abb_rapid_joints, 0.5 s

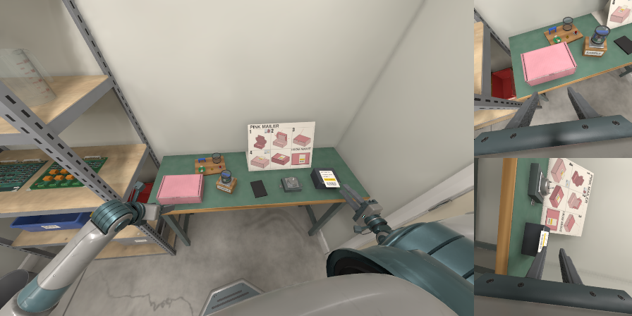R joints -20 80 -58 91 -82 -69 78, 379 -679 948, 97 -16 -17, 17 -3 99, 32. L joints 21 40 -40 130 30 -85 32, 532 179 1001, 49 -22 -84, -40 -91 0, 75. Torso joints 909. Base. Head -18 46. Camera 129 -27 1635, 66 -21 -72, -31 -95 0
T_ROB_R: MoveAbsJ [-19.7,80.0,-57.6,90.7,-81.7,-69.1,78.2], vmax, fine, tool0;
T_ROB_R: g_MoveTo 32.2;
T_ROB_L: MoveAbsJ [20.9,39.7,-40.0,130.0,29.9,-84.7,31.9], vmax, fine, tool0;
T_ROB_L: g_MoveTo 75.1;
Set_torso [909.1];
Set_base [0.0,0.0,0.0];
Set_head [-17.9,46.1];

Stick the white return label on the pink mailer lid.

T_ROB_R: MoveAbsJ [-13.5,72.3,-56.1,81.6,-85.1,-61.8,79.1], vmax, fine, tool0;
T_ROB_L: MoveAbsJ [20.9,39.8,-40.0,130.0,30.0,-84.7,31.9], vmax, fine, tool0;
Set_base [0.0,0.1,0.0];
